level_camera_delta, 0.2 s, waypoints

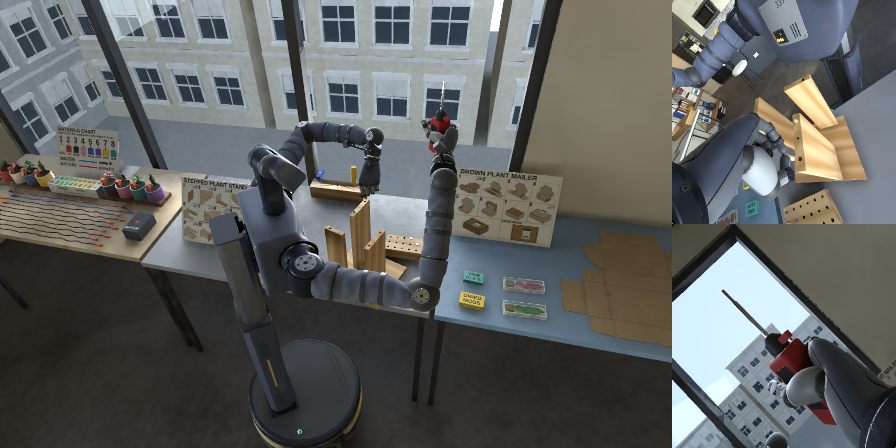R 225 692 1183, -49 -7 87, 85 -28 45, 0, tips 24 33 125, 21 47 113, 6 33 95, -8 32 95, -26 44 104. L 33 1074 1330, 1 100 0, 26 0 97, 0, tips 18 -36 107, 19 -54 108, 6 -45 64, -11 -43 57, -22 -41 52. Base. Camera 2225, -5 67 74, 100 8 0

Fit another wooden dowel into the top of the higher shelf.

R500500500500500500500t496520495i499486492m501493483r502493490l509492494 L494502502500501502500t501496498i501505497m500500500r500500500l500500500 B500500500
